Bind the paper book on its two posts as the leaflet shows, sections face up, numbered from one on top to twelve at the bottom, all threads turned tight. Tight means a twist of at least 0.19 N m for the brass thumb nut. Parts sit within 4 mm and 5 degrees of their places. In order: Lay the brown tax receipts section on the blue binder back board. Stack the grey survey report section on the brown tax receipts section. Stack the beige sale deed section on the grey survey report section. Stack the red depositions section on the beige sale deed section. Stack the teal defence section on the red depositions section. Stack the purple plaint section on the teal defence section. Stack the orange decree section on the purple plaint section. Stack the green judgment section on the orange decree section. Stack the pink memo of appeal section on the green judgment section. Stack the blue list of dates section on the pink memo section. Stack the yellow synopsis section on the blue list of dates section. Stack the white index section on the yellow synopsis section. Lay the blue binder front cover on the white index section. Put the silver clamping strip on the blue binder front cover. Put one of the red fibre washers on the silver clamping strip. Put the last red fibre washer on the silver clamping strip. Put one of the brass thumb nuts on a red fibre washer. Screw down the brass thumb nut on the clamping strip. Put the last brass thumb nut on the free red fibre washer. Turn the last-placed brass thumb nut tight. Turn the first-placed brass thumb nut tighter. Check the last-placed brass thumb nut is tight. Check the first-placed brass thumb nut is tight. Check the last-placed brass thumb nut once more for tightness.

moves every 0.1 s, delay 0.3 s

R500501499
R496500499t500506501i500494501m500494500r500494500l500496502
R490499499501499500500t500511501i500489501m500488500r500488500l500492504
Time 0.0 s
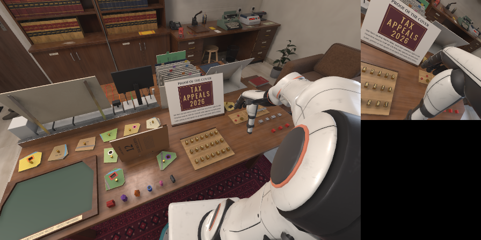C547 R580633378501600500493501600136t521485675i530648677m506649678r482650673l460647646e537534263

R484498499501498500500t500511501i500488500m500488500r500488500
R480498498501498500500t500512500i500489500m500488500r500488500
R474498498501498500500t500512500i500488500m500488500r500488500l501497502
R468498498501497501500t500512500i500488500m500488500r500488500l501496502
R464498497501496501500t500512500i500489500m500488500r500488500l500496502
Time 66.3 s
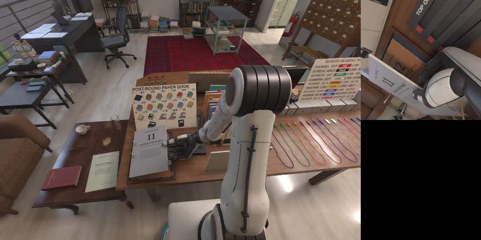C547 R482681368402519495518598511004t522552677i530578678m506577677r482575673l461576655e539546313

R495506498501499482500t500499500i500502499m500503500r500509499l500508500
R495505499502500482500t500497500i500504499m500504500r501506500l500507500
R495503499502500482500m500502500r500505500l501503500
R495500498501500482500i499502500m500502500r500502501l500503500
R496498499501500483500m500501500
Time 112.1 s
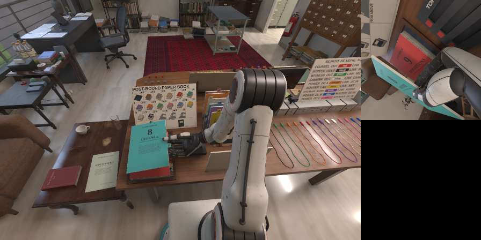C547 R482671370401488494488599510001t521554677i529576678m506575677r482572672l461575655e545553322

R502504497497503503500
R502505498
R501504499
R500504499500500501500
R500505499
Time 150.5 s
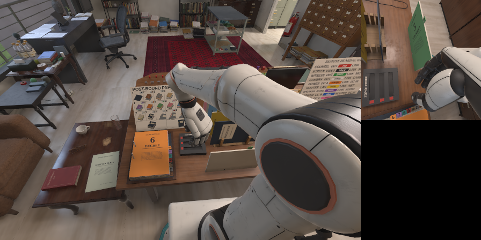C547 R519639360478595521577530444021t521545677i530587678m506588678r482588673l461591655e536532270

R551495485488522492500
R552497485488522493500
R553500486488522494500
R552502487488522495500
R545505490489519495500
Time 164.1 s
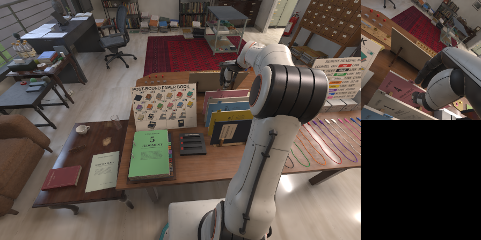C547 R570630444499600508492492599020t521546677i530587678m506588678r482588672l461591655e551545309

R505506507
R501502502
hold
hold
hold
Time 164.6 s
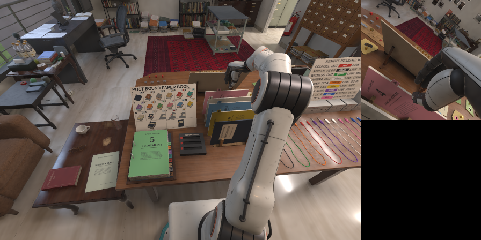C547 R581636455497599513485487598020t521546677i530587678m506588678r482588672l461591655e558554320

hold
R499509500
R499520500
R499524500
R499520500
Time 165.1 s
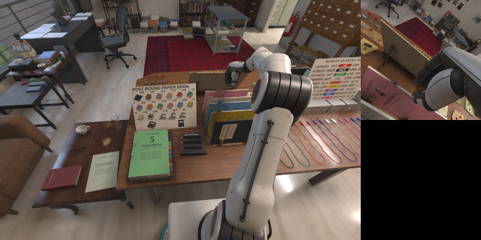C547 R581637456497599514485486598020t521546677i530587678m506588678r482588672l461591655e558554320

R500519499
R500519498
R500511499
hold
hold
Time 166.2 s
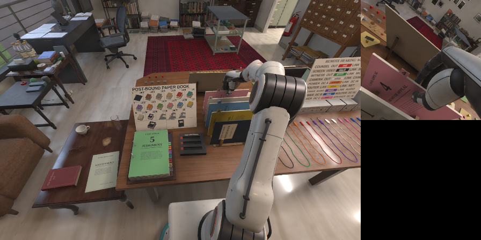C547 R580651456497599514485486598015t521548677i530585678m506585678r482586673l461589655e559558323

Rt500502500i500494500m500495500r500495500l500495500
Ri499498499m500500499r500494500l500494500
Rt501512496i499493497m500498498r500494500l500494500
Rt502524491i499488494m500496497
Rt503530487i499484493m500493497r501496498
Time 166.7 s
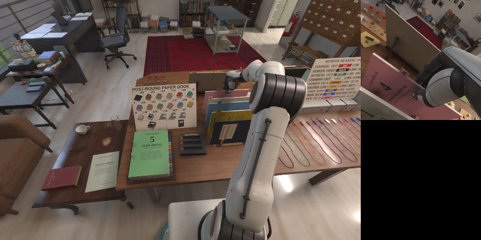C547 R580651456497599514485486598003t521552677i531577679m506577678r482578673l461581655e559558323

Rt503529488r501494497
Ri498483494
Rr501495498
Ri498483493
R500497499
R500491499
R500481499
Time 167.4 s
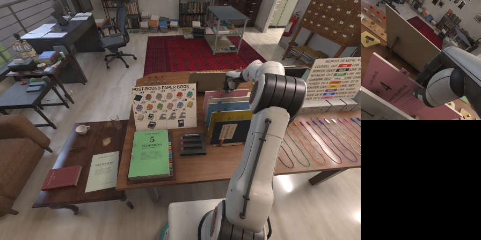C547 R580651456497599514485486598000t522555676i530577679m506576677r482575673l461575655e559558324

R499467499
R498456498
R495444496
R491436493
R487433491
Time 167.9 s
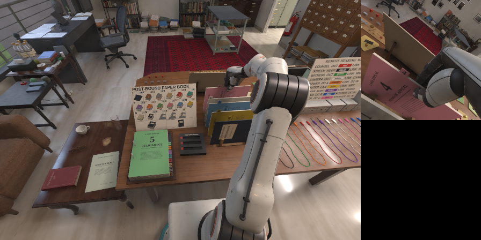C547 R580642456497599514485486598000t522555676i529577678m506576677r483575673l461575655e558556322

R484436490
R483436490497502499500
R482438489494504499500
R478446487489508500500t502527489
R476458484485512500500
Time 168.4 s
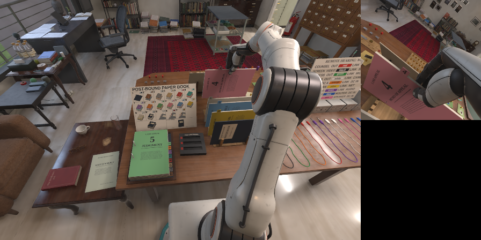C547 R574608452498599514486486598000t522555676i529577678m506575677r483573673l461575655e554548314

R470473478481515500500
R465487470479517501500
R462504465478517503500
R464517464478517505500
R466525465478517506500
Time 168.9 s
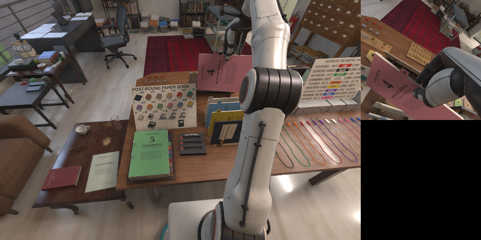C547 R561586442498599490507510599000t522555676i529577678m506575677r483573672l461575655e549550317

R467529465478517507500
R468530464479516509500
R468530463480517511500
R469530463481517512500
R469530463481517513500
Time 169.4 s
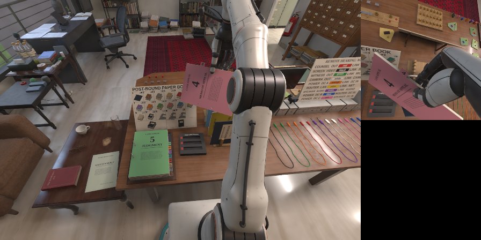C547 R542596422478588459535547581000t522555676i529577678m506575676r483572672l461575655e542551320

R470530463483517514500
R471530462484517515500
R470531460485517516500
R470531460486517517500
R470533461488517518500
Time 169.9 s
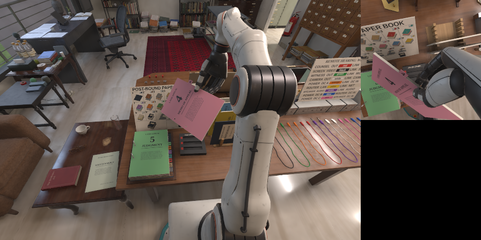C547 R522611402443563448541577549000t522555676i529577678m506575676r483572672l461575655e541546313

R470534463490517519500
R471538464491518519500
R472542467492518519500
R473547471494518520500t501529489i499484494m500496499r500498499
R473551474495518520500
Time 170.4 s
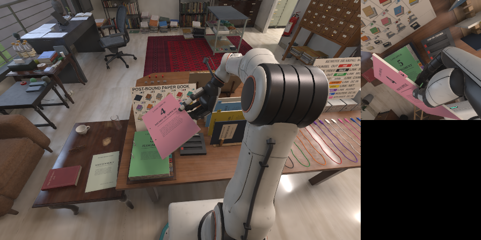C547 R504628382412527461521596519000t522554676i529576678m506575676r483572672l461575655e543540302

R475555480496516516500
R477560485498513511500
R481555491499508506500
R486545495
R492530498
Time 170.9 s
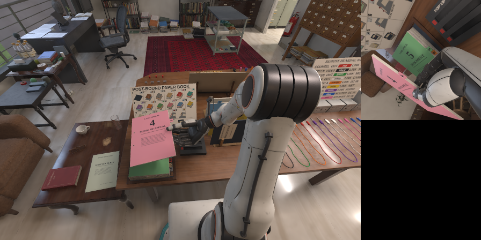C547 R488653371401491489490599509001t521554677i529576678m505575676r483572672l461575655e545543306

R496517499
R498507498
R499502498
hold
hold
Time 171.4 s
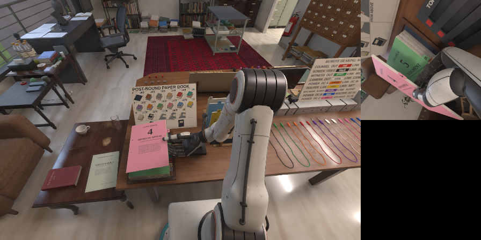C547 R482671370401488493487599509001t521554677i529576678m505575677r483572672l461575655e545553322

R501499499500500501500
R501501499499501503500
R502504499499502505500
R502505499499501504500
R501505499
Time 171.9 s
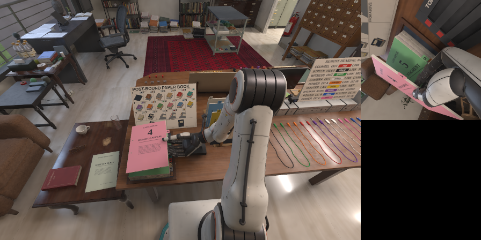C547 R482671370401488494487599509001t521554677i529576678m505575676r483572672l461575655e545553322

R501504499t501530488r500499500
R500505499
R499504499
R499502499
R500501498
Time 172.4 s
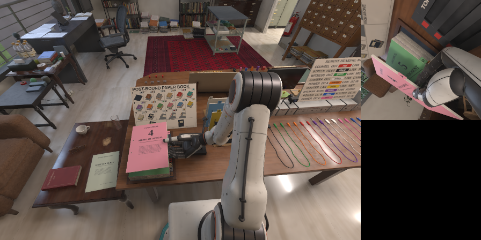C547 R482674370401484495484598507001t521554677i529576678m505575677r482572672l461575655e546556326

R501500498
R502500499
R503500500
R501500501
R500500501
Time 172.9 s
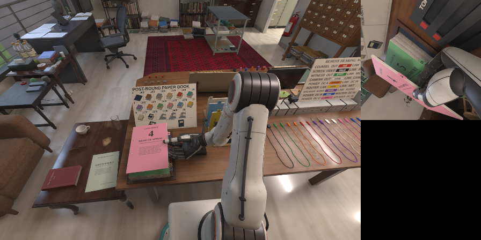C547 R482676370401484495484598507001t521554677i529576678m505575677r482573672l461575655e546558327

hold
R500500498
hold
hold
hold
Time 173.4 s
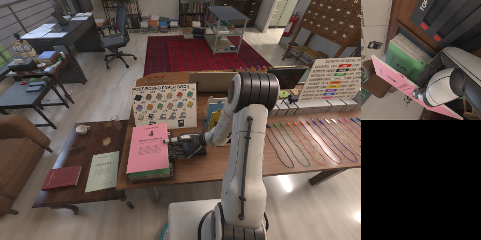C547 R482676370401484495484598507001t521554677i529576678m505575677r482573672l461575655e546558327

R500499499501500493500t500516494i500492497m500498499
R499499499502500485500t500501500i500499500m500499500r500499500
R497497499502500482500t500499500i500501500m500501500r500501500l500501500
R497498498501500482500
R496498498501500482500t500500499i500501500m500501500r500502500l500502500
R495499498502500481500t500501500r500501500l500501500
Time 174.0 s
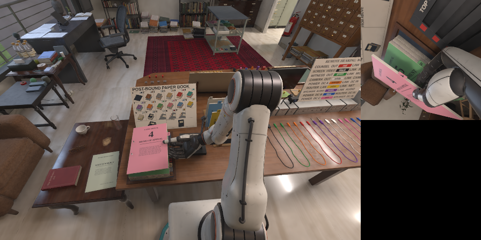C547 R482677370400496495495599509002t521552677i529576678m505575677r482572673l461575655e544553322

R495498499502500481500t500495500i500507500m500506500r500507500l500507500
R495499498502500481500t500498500i500504499m500505500r500507500l500507500
R495500499502500481500t500494500i500510499m501511500r500510500l500508500
R495500499501500481500t500499499i500504499m501506500r500505500l500506500
R495499499501500482500t500497500i500506500m501509501r500506500l500508500
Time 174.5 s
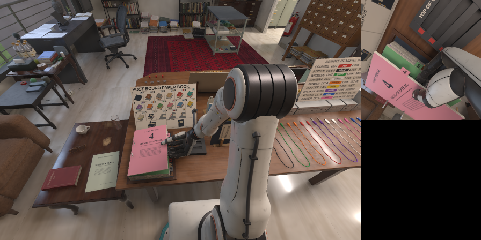C547 R481679370405531495530595512007t521551677i529580679m505578677r482576673l461578655e536542306

R495500499502499482500t500498500i500501500m500508501r500504500l500505500
R494499499502499481500m500507501r500503500l500504500
R496498499502500482500i500498500m500503501r500502500l500502500
R507498501501500489500i500497500m500500501r500501500
R520498502m500496500l500499500
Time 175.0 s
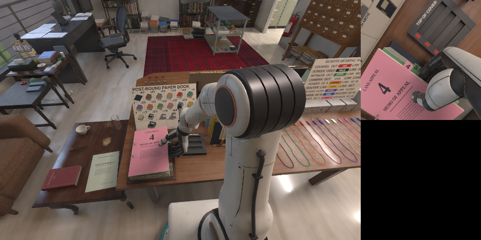C547 R479681369421562497561578515023t521546677i529590678m506590677r482588673l461591655e529538296

R526498502m499496500l500499500
R526495502i500499500r500499500l500499500
R520481504500499499500m500498500
R516464507501496497500t500501500m500499500r500499500l500499500
R516451510501488492500i500499500m500498500
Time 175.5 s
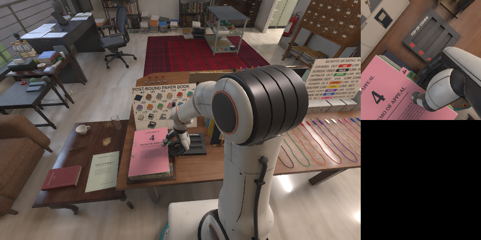C547 R486680370433574498573567516022t521545677i529588678m506590678r482589673l461592655e529537293

R520446514502481488500m500499500r500499500l500499500
R526446519503478487500m500499500
R532451521504478487500t500501500r500499500l500499500
R538457523505477487500i500499500m500499500
R543465524506477488500r500499500l500499500
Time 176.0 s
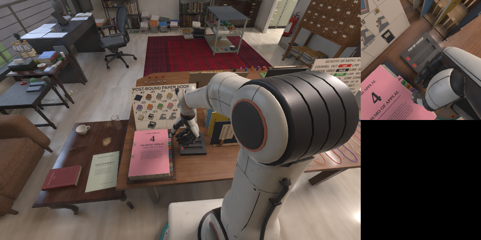C547 R497661375442580489576559529020t521546677i529587678m505587678r482588673l461591655e533534283

R546472526508478489500m500499500
R548478527509478489500t500501500r500499500l500499500
R551481527510477489500i500499500m500499500
R552483527511478490500
R553484526513478491500m500499500
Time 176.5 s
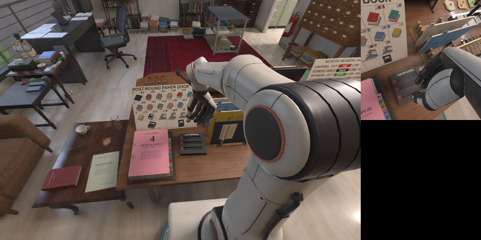C547 R520640387469593479567537565018t521547677i529586678m506586678r482587673l461590655e536533279

R552485526513478492500
R547488523513481494500
R543490522512483496500
R538494519511485497500
R534498517510487497500
